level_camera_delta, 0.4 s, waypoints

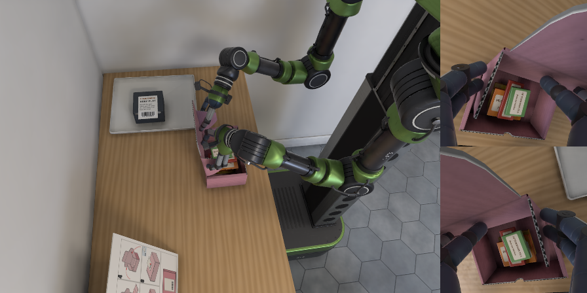R -19 931 685, -39 89 -22, 9 27 96, 64, tips 0 -41 146, 12 39 146, -12 42 147. L 0 931 547, -44 89 10, -36 -27 89, 65, tips 0 41 145, 12 -39 147, -12 -43 146. Base. Camera 1123, 4 85 53, 100 -4 0

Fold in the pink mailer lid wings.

R495499508499500500495t500501499i500500500m500491499 L498499490501499501496t500499500m500508500 B500500500
